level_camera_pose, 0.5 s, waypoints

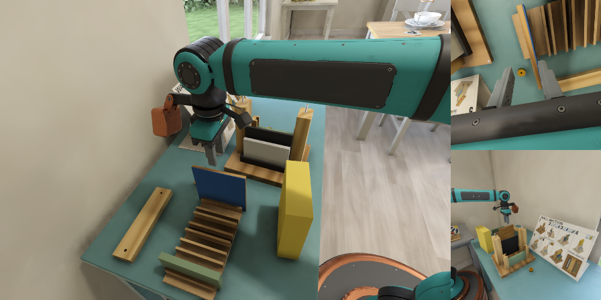R -49 374 396, 1 100 1, -37 1 -93, 36. Camera 581, -5 67 74, 100 7 0
R488593349501600501463501407036

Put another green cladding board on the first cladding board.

R462611306500600500466500406036
